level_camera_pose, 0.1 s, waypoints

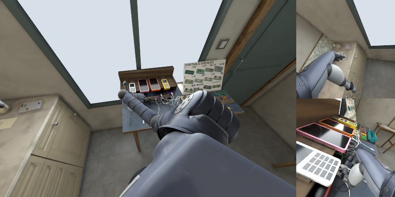R -72 679 566, -2 93 36, 98 -4 18, 1, tips 18 35 106, 18 57 108, 6 45 63, -10 43 56, -22 42 51. L -479 236 214, 0 100 0, 79 0 -61, 96, tips 15 12 123, 21 -106 124, 4 -106 125, -13 -107 122, -28 -104 102. Base. Head -53 50. Camera 756, 0 76 65, 100 0 0
R482670391498593536598496518001t500500500i500500500m500500500r500500500l500500500 L380559304500600500579500439096t500500500i500500500m500500500r500500500l500500500 B500500500 E500500

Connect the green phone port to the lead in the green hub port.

R482670392498594535598496517001t503523484i505478483m500499499l500500501 E502500
